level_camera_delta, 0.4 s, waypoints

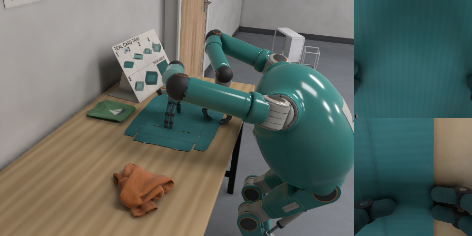R 200 744 1317, -7 100 3, 95 8 -31, 38, tips 0 -28 130, 12 27 131, -12 27 132. L 10 731 1321, 0 100 0, 31 0 95, 126, tips 0 75 145, 12 -74 146, -12 -74 146. Base. Camera 1548, 2 48 87, 100 -3 0

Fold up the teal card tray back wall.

R497495500501500503497t500500500i500496499m500497500 L501503500500499499500t500500500i500501501m500501500 B500500500
